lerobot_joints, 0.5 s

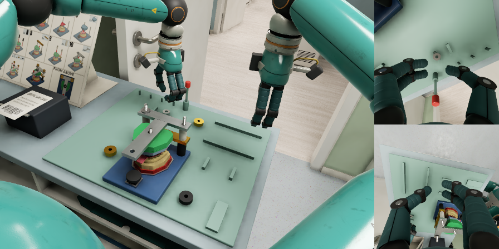R joints 131 68 -71 89 110 -108 -140, 522 -198 159, 0 -1 -100, -97 -25 0, 20, tips 0 -19 145, 12 18 147, -12 18 147. L joints 149 37 -121 62 -45 80 95, 614 72 76, 2 2 -100, 57 82 3, 31, tips 0 25 130, 12 -23 130, -12 -24 131. Torso joints 372. Base. Camera 24 -224 467, 75 29 -60, 41 -91 8
{"right_j1.pos": 130.8, "right_j2.pos": 67.9, "right_j3.pos": -71.2, "right_j4.pos": 89.0, "right_j5.pos": 109.7, "right_j6.pos": -107.8, "right_j7.pos": -140.0, "right_grip.pos": 16, "right_thumb_x.pos": 0.0, "right_thumb_y.pos": -18.8, "right_thumb_z.pos": 145.4, "right_index_x.pos": 11.5, "right_index_y.pos": 18.0, "right_index_z.pos": 146.7, "right_middle_x.pos": -11.5, "right_middle_y.pos": 18.0, "right_middle_z.pos": 146.7, "left_j1.pos": 148.6, "left_j2.pos": 37.5, "left_j3.pos": -121.2, "left_j4.pos": 61.7, "left_j5.pos": -45.0, "left_j6.pos": 79.6, "left_j7.pos": 95.3, "left_grip.pos": 25, "left_thumb_x.pos": 0.0, "left_thumb_y.pos": 24.7, "left_thumb_z.pos": 129.5, "left_index_x.pos": 11.5, "left_index_y.pos": -23.3, "left_index_z.pos": 130.5, "left_middle_x.pos": -11.5, "left_middle_y.pos": -23.5, "left_middle_z.pos": 130.6, "t1.pos": 371.7, "forward.pos": 0.0, "left.pos": 0.0, "turn_left.pos": 0.0}

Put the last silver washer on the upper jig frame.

{"right_j1.pos": 130.8, "right_j2.pos": 67.9, "right_j3.pos": -71.2, "right_j4.pos": 88.9, "right_j5.pos": 109.7, "right_j6.pos": -107.8, "right_j7.pos": -140.1, "right_grip.pos": 15, "right_thumb_x.pos": 0.0, "right_thumb_y.pos": -18.7, "right_thumb_z.pos": 145.6, "right_index_x.pos": 11.5, "right_index_y.pos": 17.9, "right_index_z.pos": 146.9, "right_middle_x.pos": -11.5, "right_middle_y.pos": 17.9, "right_middle_z.pos": 146.9, "left_j1.pos": 146.5, "left_j2.pos": 37.4, "left_j3.pos": -122.1, "left_j4.pos": 63.3, "left_j5.pos": -45.5, "left_j6.pos": 75.8, "left_j7.pos": 99.6, "left_grip.pos": 25, "left_thumb_x.pos": 0.0, "left_thumb_y.pos": 24.6, "left_thumb_z.pos": 129.6, "left_index_x.pos": 11.5, "left_index_y.pos": -23.1, "left_index_z.pos": 130.4, "left_middle_x.pos": -11.5, "left_middle_y.pos": -23.6, "left_middle_z.pos": 130.5, "t1.pos": 371.7, "forward.pos": -0.1, "left.pos": 0.0, "turn_left.pos": 0.0}
